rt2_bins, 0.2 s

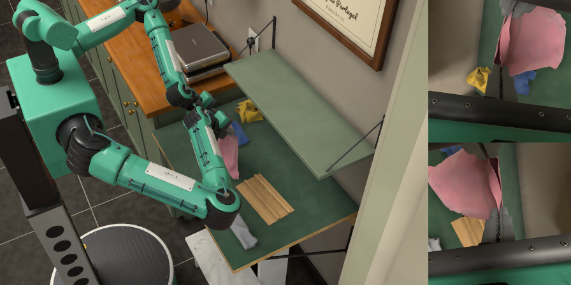R 582 -131 241, 67 14 -73, 74 -1 67, 3. L 580 -42 244, 67 -14 -73, -74 0 -67, 2. Base. Camera 25 -1251 1504, 28 63 -72, 89 -45 -5

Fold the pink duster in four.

0 147 128 117 128 118 128 255 148 128 117 129 118 128 255 128 128 128
